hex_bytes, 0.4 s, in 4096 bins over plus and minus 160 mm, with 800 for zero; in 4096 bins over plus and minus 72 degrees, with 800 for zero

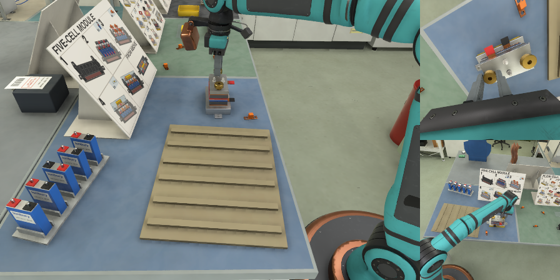R 37 438 869, 0 100 -1, -16 -1 -99, 27. Base. Camera 541, 1 65 76, 100 -2 0

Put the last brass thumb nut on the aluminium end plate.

8028028057FF7F8D22D9B800800800
